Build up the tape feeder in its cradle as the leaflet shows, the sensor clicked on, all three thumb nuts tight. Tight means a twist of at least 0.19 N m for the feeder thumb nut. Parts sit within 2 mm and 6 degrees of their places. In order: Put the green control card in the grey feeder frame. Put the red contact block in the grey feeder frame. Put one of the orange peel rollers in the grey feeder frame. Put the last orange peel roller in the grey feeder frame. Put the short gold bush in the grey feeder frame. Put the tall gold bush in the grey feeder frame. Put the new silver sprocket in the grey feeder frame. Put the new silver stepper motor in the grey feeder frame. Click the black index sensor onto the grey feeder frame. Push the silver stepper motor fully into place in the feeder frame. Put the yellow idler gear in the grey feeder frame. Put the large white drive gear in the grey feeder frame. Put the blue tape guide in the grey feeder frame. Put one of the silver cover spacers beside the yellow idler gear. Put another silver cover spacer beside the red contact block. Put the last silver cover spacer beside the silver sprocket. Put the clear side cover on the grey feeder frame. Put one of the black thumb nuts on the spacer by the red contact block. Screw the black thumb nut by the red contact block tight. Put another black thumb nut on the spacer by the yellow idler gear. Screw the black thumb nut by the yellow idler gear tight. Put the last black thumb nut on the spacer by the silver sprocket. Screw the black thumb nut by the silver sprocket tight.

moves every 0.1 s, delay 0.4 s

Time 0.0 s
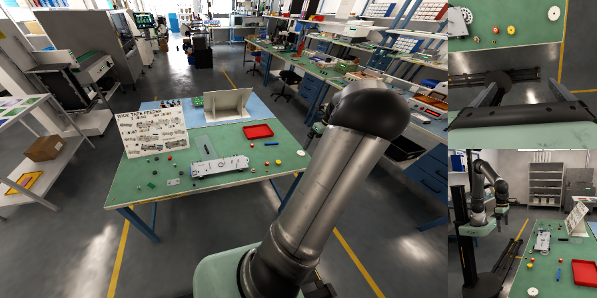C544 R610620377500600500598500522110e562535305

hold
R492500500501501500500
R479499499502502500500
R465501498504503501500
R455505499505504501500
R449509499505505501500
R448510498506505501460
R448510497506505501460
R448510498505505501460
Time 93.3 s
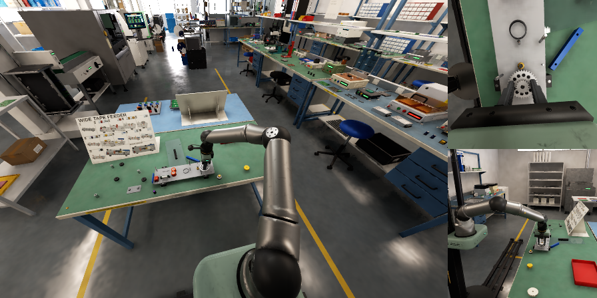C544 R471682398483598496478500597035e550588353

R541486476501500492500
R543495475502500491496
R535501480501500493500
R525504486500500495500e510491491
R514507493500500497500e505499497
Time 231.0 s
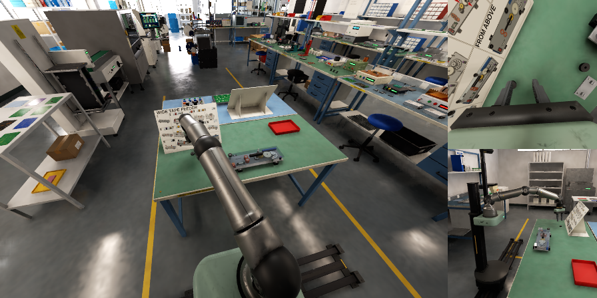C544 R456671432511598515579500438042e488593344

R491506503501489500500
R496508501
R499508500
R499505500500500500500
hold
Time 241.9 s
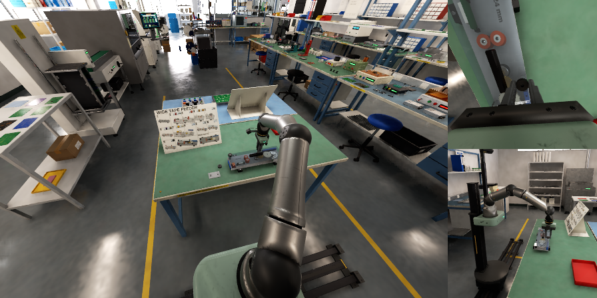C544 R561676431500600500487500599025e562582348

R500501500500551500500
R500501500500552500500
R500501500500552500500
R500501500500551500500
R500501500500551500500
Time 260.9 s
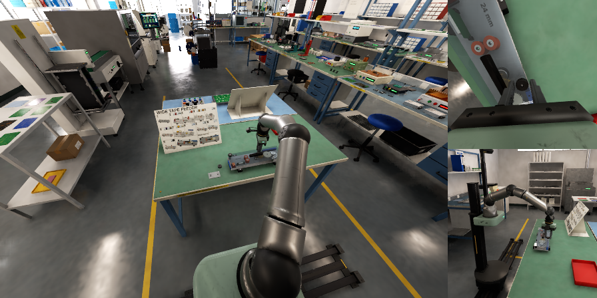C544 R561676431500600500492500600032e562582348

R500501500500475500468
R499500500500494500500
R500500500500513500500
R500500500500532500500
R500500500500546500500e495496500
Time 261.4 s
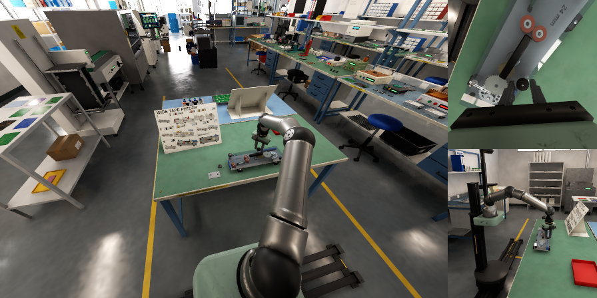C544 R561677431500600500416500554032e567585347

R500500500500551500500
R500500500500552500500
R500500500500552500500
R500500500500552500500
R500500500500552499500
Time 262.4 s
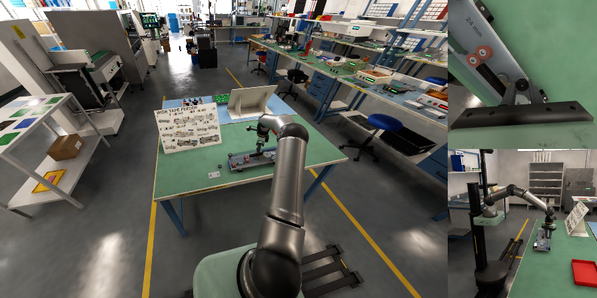C544 R561677431500600500536500593025e560581348

R500500501500551500500
R500500501500551500500
R500500501500552500500
R500500501500552500500
R500500500500551499500
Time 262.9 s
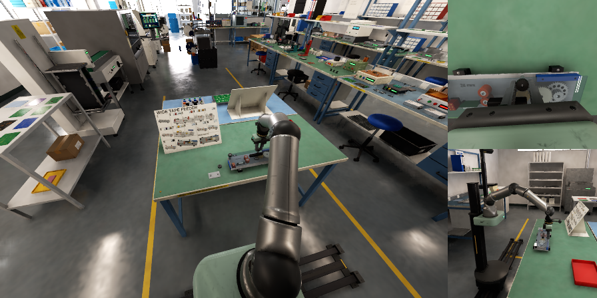C544 R561677431500600500598500520025e553580349

R501500500500551499500
R501500500500552500500
R501500500500552500500
R501500500500552500500e491501501
R501500500500551499500
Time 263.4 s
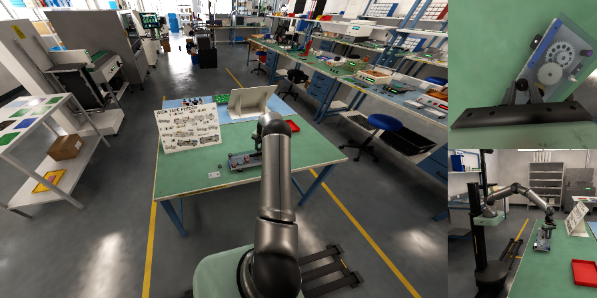C544 R560677431500600500570500428025e546579351

R501500500500551499500
R501500500500552500500
R501500500500552500500
R501500500500551500500
R501500500500551500500
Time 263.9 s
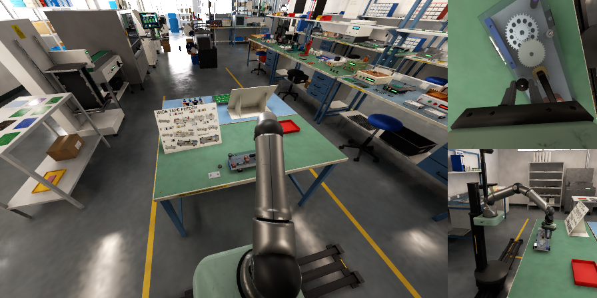C544 R560677431500600500477500403025e540580352

R501500499500550499500
R500500499500539499500
R500500499499526500500
R500500499499514500500
hold
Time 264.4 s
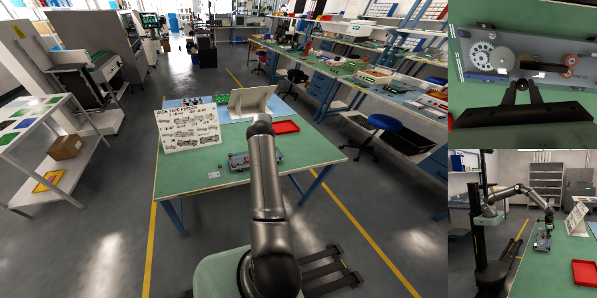C544 R560677431500600501406500467025e533582353

hold
R500500499500492500515
R500500499500482500507
R500500500500468499500
R500500501500456500500
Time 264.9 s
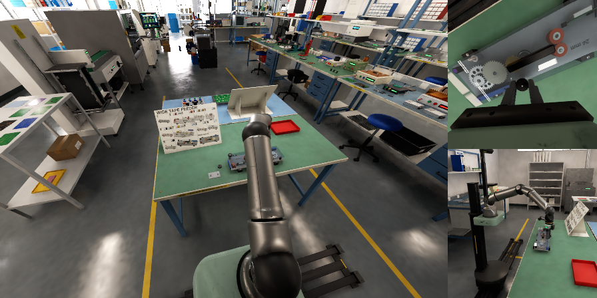C544 R560677431500600500401500511025e531583353

R500500500500451500500
R501500500500451500500
R499500500500451500500
R500500500500451500500
R500499500500451500500
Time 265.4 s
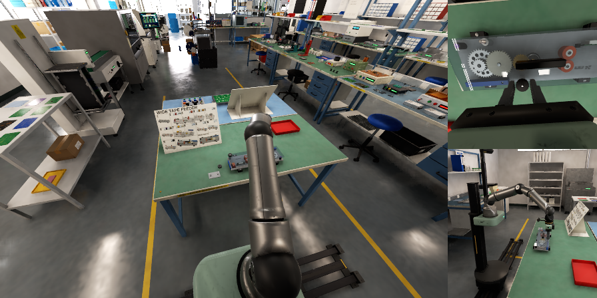C544 R561677431500600500406500465032e533582353

R500499500500451500500
R500500500500451500500
R500501500499451500500
R500500500500451500500
R500500500500451500500
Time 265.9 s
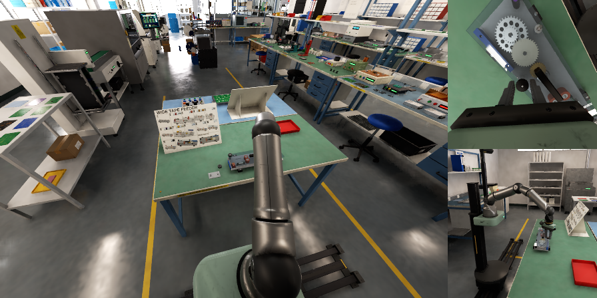C544 R561677431500600500475501403032e539580352

R500500500500451500500
R500500500500451500500e515501499
R500500500500451500500
R500500500500451500500
R499500500500451500500
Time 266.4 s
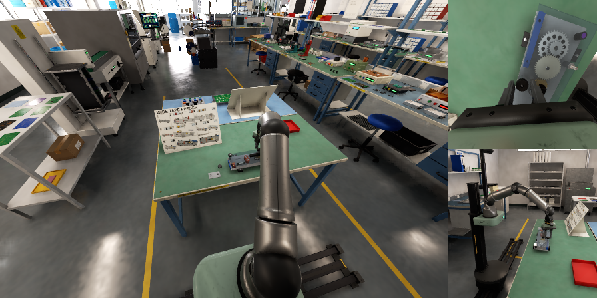C544 R561677431500600500564500423032e545579351

R500500500500453500500
R500500500500463500500
R500500500500476500468
R500500499500495500500
R501501499500513500500
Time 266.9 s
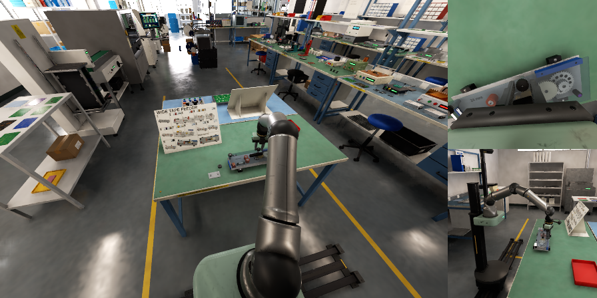C544 R561677431500600500600500499032e553579349

R501501499500530500500
R500501499499543500500
R500501499499548500500
R500501499500548500500
R500501499500548500500
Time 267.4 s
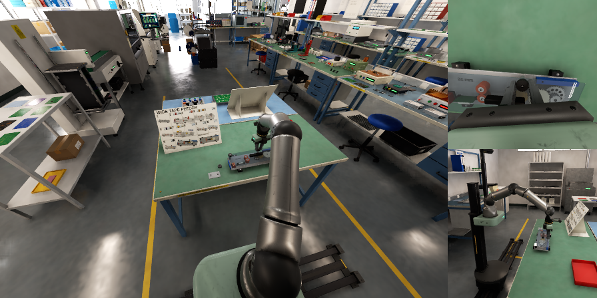C544 R560677431500600501591500541025e554580349

R500501499500549500500
R500501499499548500500
R500501499499548500500
R500501500500548500500
R500501500500548500500
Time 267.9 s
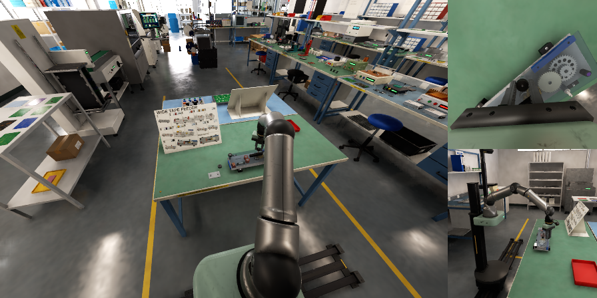C544 R561677431500600501588500453025e548579350

R500501500500548500500
R500501500500546500500
R499501500500537500500
R500500500500526500500
R500500500500514500500
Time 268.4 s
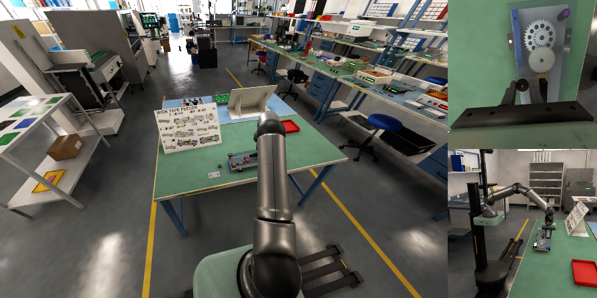C544 R561677431500600500515500401025e542580351

hold
hold
R500500500500512500500e501500500
R500500500500520500500
R500500500500514500500
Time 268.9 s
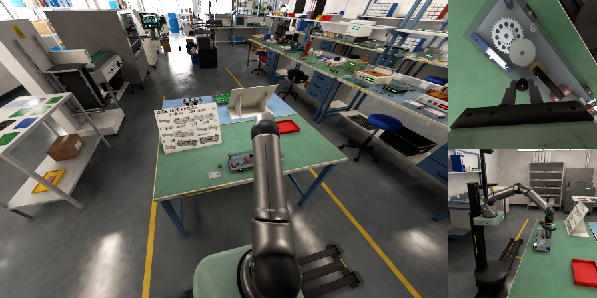C544 R561677431500600500458500409025e538581352

R500500500500506500500
hold
hold
R500500500500501500514
R500500500500501500508
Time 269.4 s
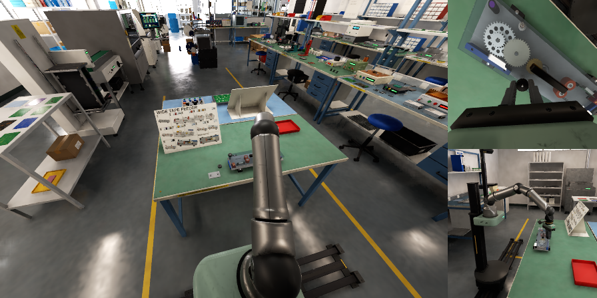C544 R561677431500600500441500419025e537581352

hold
hold
hold
hold
hold
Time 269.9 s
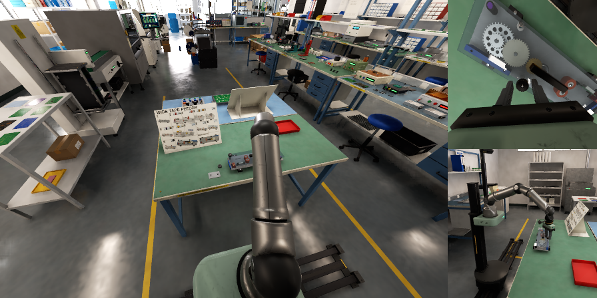C544 R561677431500600500440500420039e537581352

hold
R498489499500499500500
R492479497500497500500
R477483491500491500500
R463494485500485500500
R456499483500483500500
R456499482500483500509
R456500482500483500500
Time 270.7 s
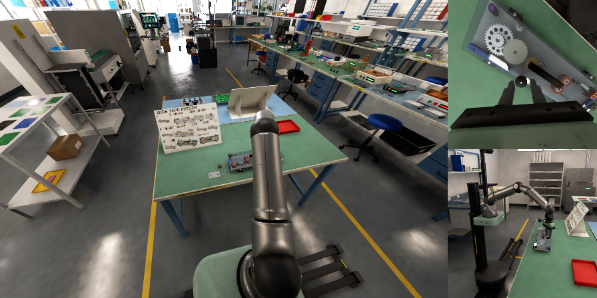C544 R559672430500600500441500419033e536577351

R456501482500483500500
R456501483499483500500
R456501483499483500500
R456501482500483500500
R456500481500483500500
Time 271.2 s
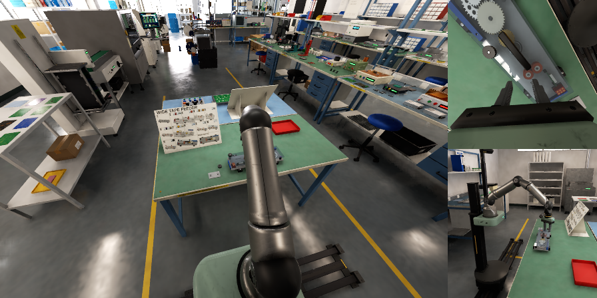C544 R536671421500600501469501405042e525565344

R456501482500483500500
R458502483500483500500
R466505487500487500500
R477507491500491500500
R489508496
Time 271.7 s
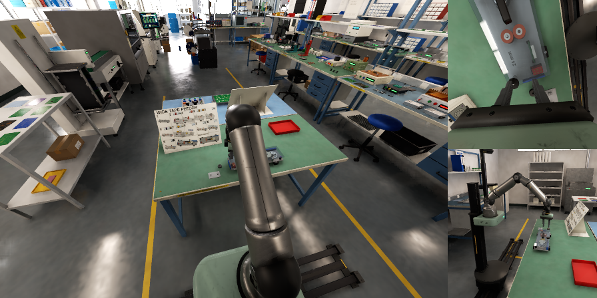C544 R511671411500600500502500400042e515559338

R497507499499499500500
R500505500
R500502500500500500500
hold
hold
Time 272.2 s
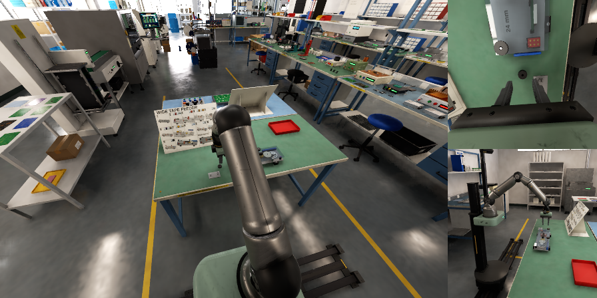C544 R495674405500600501524501403042e508558335

hold
R500503500500497500500
R500506500500493500500
R500509500500489500500
R500512500500486500500
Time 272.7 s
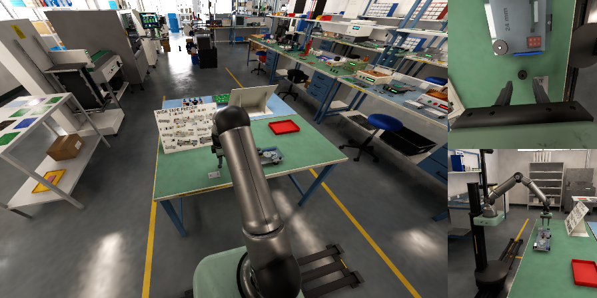C544 R495675405500600500524500403042e508559336

R499517500500487500500
R500521500500490500500
R500521499500494500500
R500518500
R500513500
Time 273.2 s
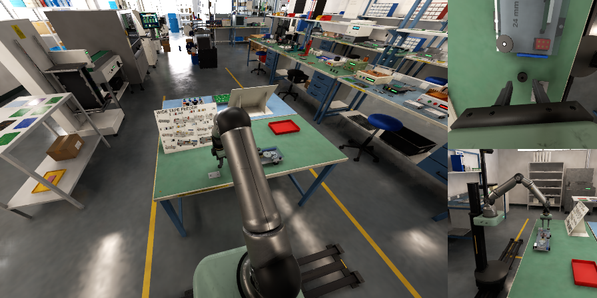C544 R495680405500600500542500409042e509561338

R500508500
hold
hold
R500500500500500500460
R500500500500500500460
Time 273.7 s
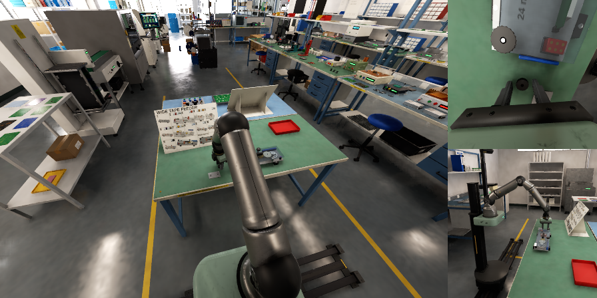C544 R495690404500600500548500412042e509567342

R500500500500500500460
hold
hold
hold
R500488500e506492497
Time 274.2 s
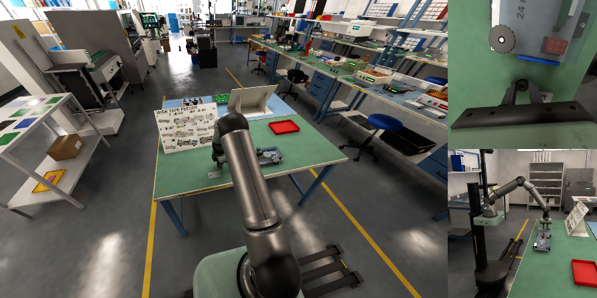C544 R495690404500600500548500412025e509568342

R503474501500499500500e509484492
R513466501500495500500
R525465502500491500500
R536471504500488500500
R544480505499485500500
R548488505499483500500
R549493505500483500500
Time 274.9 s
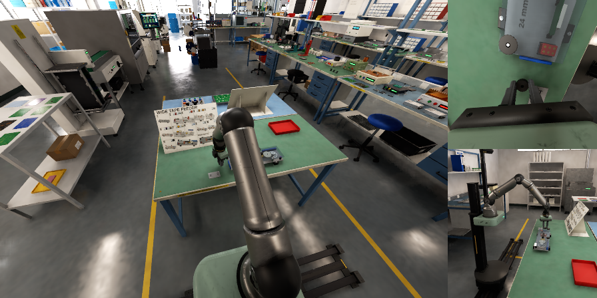C544 R498681405501600501551500414025e512561339

R549495505500483500500
R550495505500483500500
R550495505500483500500
R550495505500483500500
R549495505500483500500
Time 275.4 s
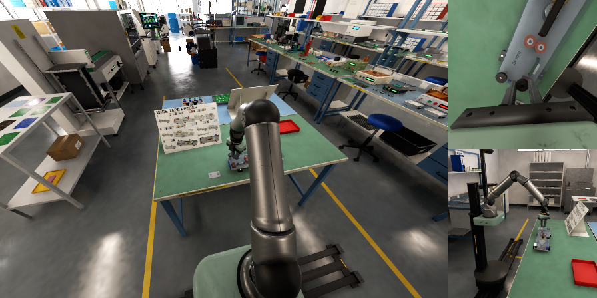C544 R519670407500600500571500430025e528555337

R549495505500483499500
R549495505500483499500
R550496505500483500500
R550498504500483500500
R546502505501484500500
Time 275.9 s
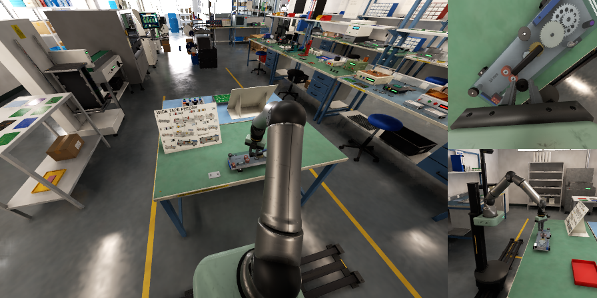C544 R547668410500600500591500458025e546556336

R532511504501489500500
R516517502500494500500
R505515501
R502510500
hold
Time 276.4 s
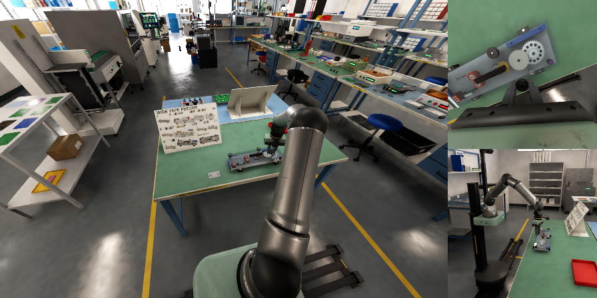C544 R575666413500600500599500490025e561561336

hold
R499500500
hold
R500500500
hold
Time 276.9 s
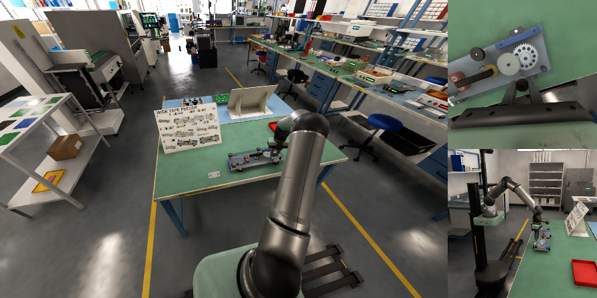C544 R582672413500600501600500498025e565566338

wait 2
R500502500
R500504500
R500504500
R500504500
R500503500
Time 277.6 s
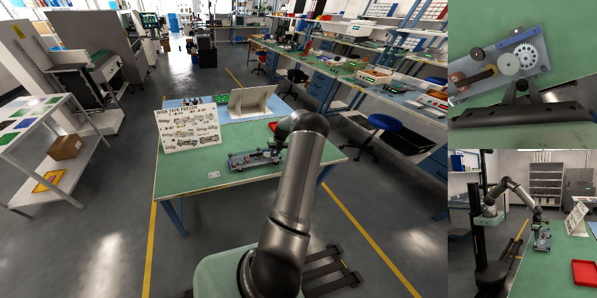C544 R581672413500600501600500498025e565566338

hold
hold
R500504500
R500508500
R500506500
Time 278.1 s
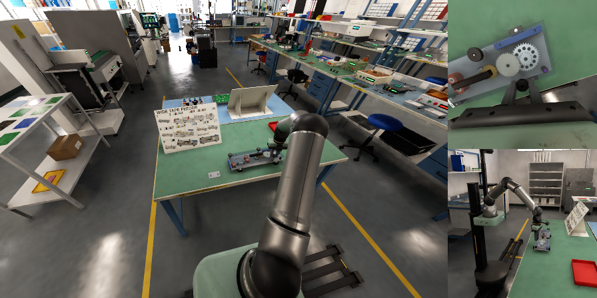C544 R581674413500600501600500498025e565567339

hold
hold
R500502500500507500500
R500502500500517500500e499501502
R500502500500532500500
R500502500500545500500
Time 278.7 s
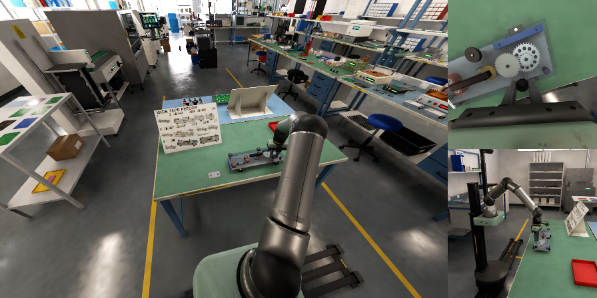C544 R581676413500600501600500498025e565568339

R500502500500551500500
R500502500500552500500
R500502500500552500500
R500502500500552500500
R500502500500552500500
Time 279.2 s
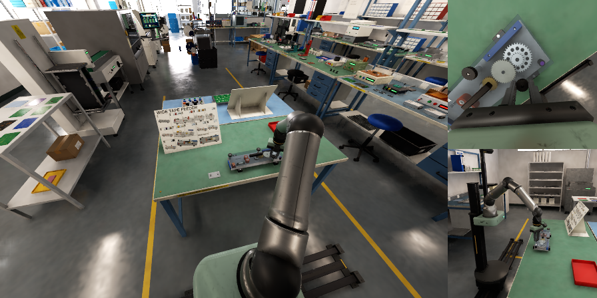C544 R581676413500600501593500462025e562567341

R500502500500552500500
R500502500500552500500
R500502500500552500500
R501502500500552500500
R501502500500552500500
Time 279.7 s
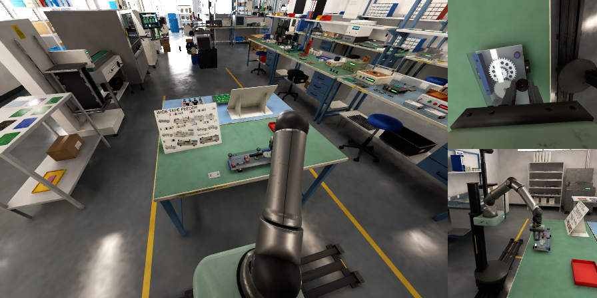C544 R581676413500600500509500400025e552568344

R501502500500552500500
R501502500500552500500e489505504
R501502500500551500500
R501502500500550500500
R501502500500540499500
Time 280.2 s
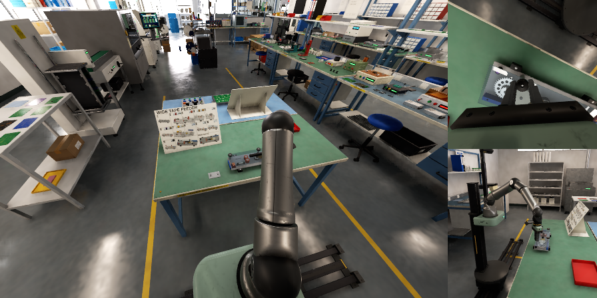C544 R581676413500600500421500438025e544570347

R501502500500527499500
R501502500500514500500
R501502500500505500500
hold
hold
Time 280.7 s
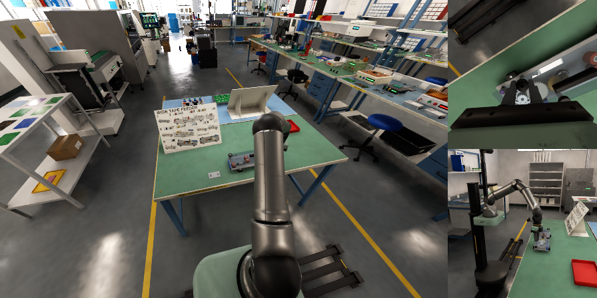C544 R581676413500600500403500524025e537573349

R501502500500492499514
R501502500500482499508
R500502500500468500500
R500500500500455500500
R500499500500450500500
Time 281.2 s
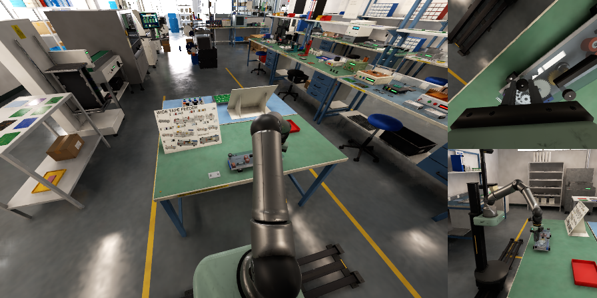C544 R581676413500600500407500536025e537574349

R500499500500449500500
R500499500500448500500
R500500500500448500500
R500499500500448500500
R500499500500449500500
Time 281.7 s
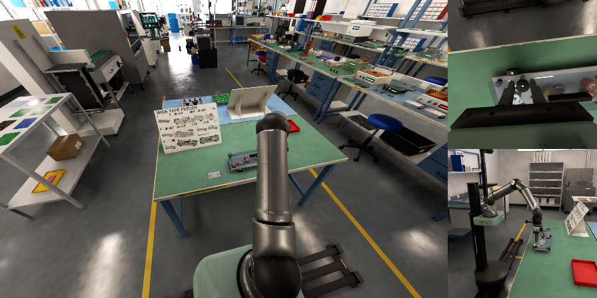C544 R582677413500600500405500470033e541571347

R500500500500449500500
R500500500499449500500
R500499500499448500500
R500499500500448501500e520499494
R500500500500449500500
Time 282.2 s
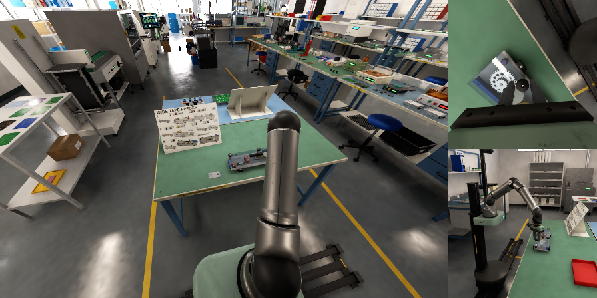C544 R581677413501600501466501406033e549568345

R501500500500449500500
R499500500500449500500
R501500499500449500500
R500500500500448500500
R500500500500448500500
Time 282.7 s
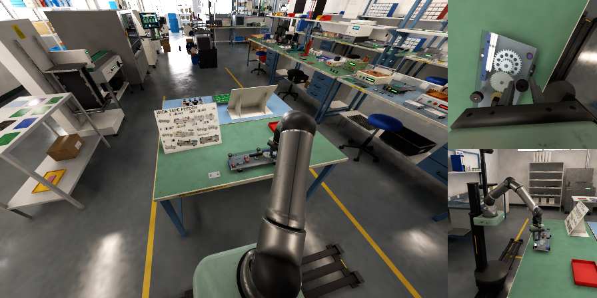C544 R581676413500600500568500427033e558568342

R500500500500449500500
R500500500500449500500
R500500500500448500500
R500500500500449500500e517506494
R500500500500449500500
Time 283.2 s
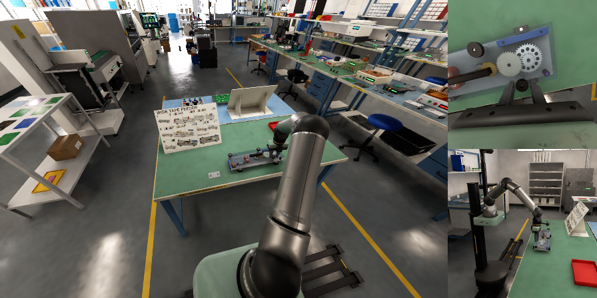C544 R582676413500600500598500518033e567568339

R500499500500449500500
R499500500500448499500
R500500500500448500500
R500500500500449500500
R500500500500451500500
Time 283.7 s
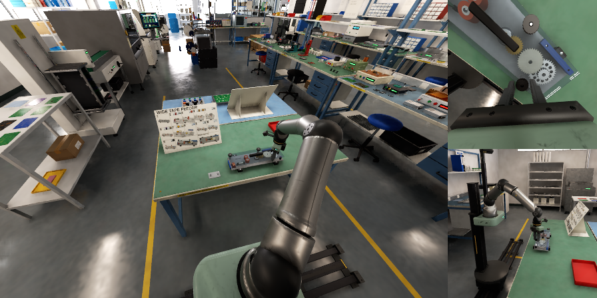C544 R582676413500600500547500588033e576571336

R500500500500461500500
R501500500500475500468
R500500500500494500500e504502499
R500500500500513500500
R500500500500532500500
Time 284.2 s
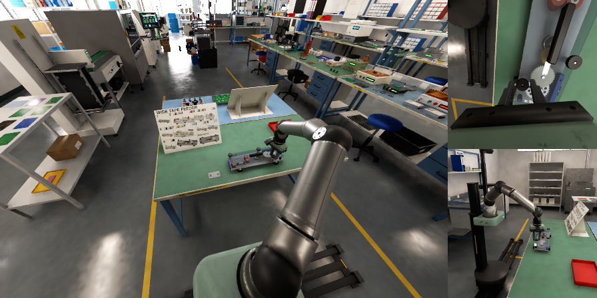C544 R581676413500600500451500587033e582574334

R500500500500546500500
R500500500500551500500
R500500500500552500500
R500500500500552500500
R500500500500551500500
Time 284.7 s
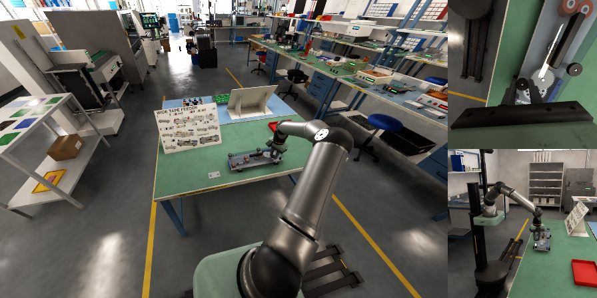C544 R581676413500600500439500579025e583575334

R500500500500551500500e488496504
R500500500500552500500
R500500501500552500500
R500500501500551500500
R500500501500551500500
